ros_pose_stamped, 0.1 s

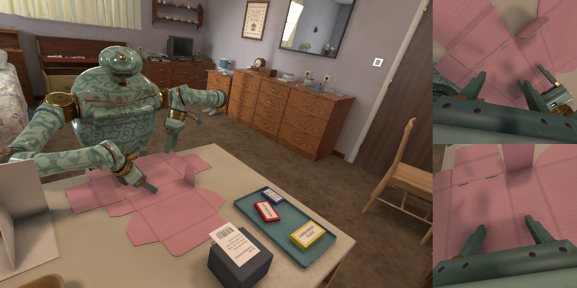R 597 -74 18, 0 66 -75, 100 0 0, 80. L 544 46 111, 9 -26 -96, 62 -74 26, 75. Base. Camera 1230 -381 550, -64 63 -45, 65 75 13
right_pose: {position: {x: 0.5974, y: -0.0740, z: 0.0183}, orientation: {x: -0.661, y: -0.662, z: -0.249, w: 0.250}}
right_gripper: {position: 0.0798}
left_pose: {position: {x: 0.5441, y: 0.0457, z: 0.1111}, orientation: {x: 0.932, y: 0.334, z: -0.003, w: 0.138}}
left_gripper: {position: 0.0746}
base: {forward: 0.0000, left: 0.0000, turn_left: 0.000}

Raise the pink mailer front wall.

right_pose: {position: {x: 0.5973, y: -0.0714, z: 0.0107}, orientation: {x: -0.662, y: -0.663, z: -0.245, w: 0.250}}
right_gripper: {position: 0.0800}
left_pose: {position: {x: 0.5049, y: 0.0470, z: 0.1048}, orientation: {x: 0.889, y: 0.446, z: -0.002, w: 0.105}}
left_gripper: {position: 0.0806}
base: {forward: 0.0000, left: 0.0000, turn_left: -0.001}
